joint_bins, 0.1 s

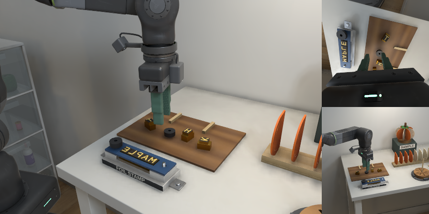R joints -17 22 76 0 82 20, 526 75 868, 0 -1 -100, 5 100 -1, 35. Torso joints 196. Camera 688 -443 1144, -27 86 -43, 96 28 -4

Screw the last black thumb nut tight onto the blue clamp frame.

127 130 128 128 126 115 82 128
